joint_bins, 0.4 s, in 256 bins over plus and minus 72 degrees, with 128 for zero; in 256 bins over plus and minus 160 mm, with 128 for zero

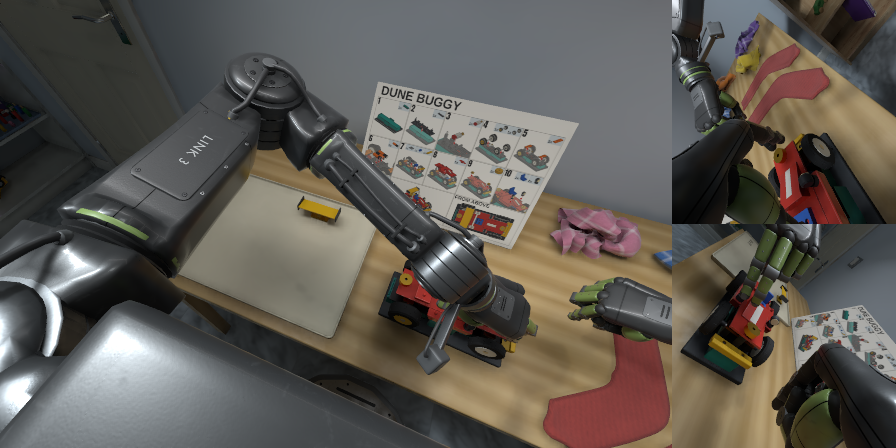R joints 17 76 -35 101 126 -49 -88, 405 -308 107, 23 21 -95, 19 95 26, 0, tips 21 44 80, 17 48 125, 6 43 75, -10 40 66, -22 39 60. L joints 90 6 -110 116 46 -47 33, 320 -137 135, 30 1 -95, 2 100 2, 96, tips 15 12 123, 23 -106 124, 6 -105 125, -10 -40 66, -21 -39 59. Torso joints 447. Base. Head 22 55. Camera 89 24 626, 53 22 -82, 38 -93 0

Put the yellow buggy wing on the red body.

128 128 128 128 128 128 128 0 128 128 128 128 128 128 128 128 128 128 128 128 128 128 128 130 138 131 134 131 119 137 202 128 115 129 128 140 129 128 139 128 128 128 128 128 128 128 128 128 128 128 128 128
